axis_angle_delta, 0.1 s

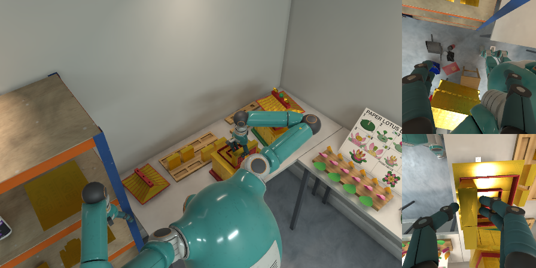R 264 -379 990, 3 -2 -100, 99 -10 3, 36, tips 0 -27 145, 12 26 146, -12 26 146. L 199 349 1200, 0 0 -100, 0 -100 0, 126, tips 0 75 145, 12 -74 147, -12 -74 147. Base. Camera -486 481 2268, 54 -45 -71, -68 -73 -5

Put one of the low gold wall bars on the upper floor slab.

right position: 0.1 -0.1 2.5; gripper: 4.0; thumb: 0.0 -0.3 0.0; index: 0.0 0.2 0.0; middle: 0.0 0.2 0.0
left position: 0.0 0.0 -0.1
base: 0.0 0.0 0.0
